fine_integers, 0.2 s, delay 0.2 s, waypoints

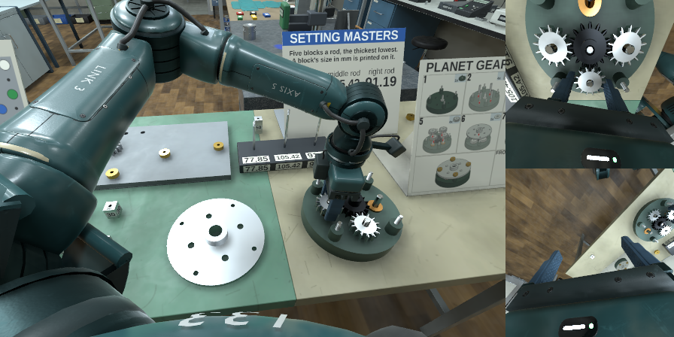R 382 -291 334, 0 0 -100, 0 100 0, 110. L 443 65 63, 0 0 -100, -91 -41 0, 54. Base. Head 30 43. Camera 101 42 445, 63 37 -69, 51 -86 0
38223,-29120,33432,2,31415,3,11000,44255,6491,6301,26339,-17093,73,5365,0,0,0,5323,7555

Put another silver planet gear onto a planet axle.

38211,-29121,33436,2,31414,3,11000,44274,6488,5503,26285,-17185,60,4366,-49,21,3,5311,7554
